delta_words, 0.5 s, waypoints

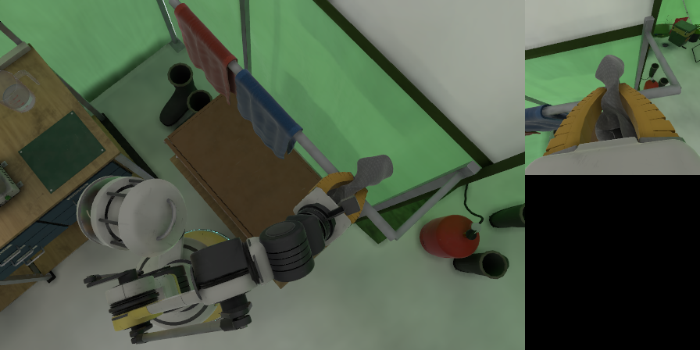R 193 776 140, 57 65 51, 66 0 -75, 15. Camera 2287, 1 98 20, 100 -1 0

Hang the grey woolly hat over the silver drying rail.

R down 1 tipaway 0 open 43
